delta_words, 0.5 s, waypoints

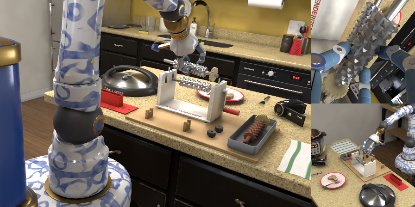R 140 238 1073, 36 74 56, 40 -67 63, 41, tips 0 -29 152, 22 18 150, -22 16 150. Base. Camera 438, 3 34 94, 100 -8 0

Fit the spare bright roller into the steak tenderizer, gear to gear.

R right 7 down 15 away 11 tipaway 0 close 15t500523492i495487497m505489497 B500500500
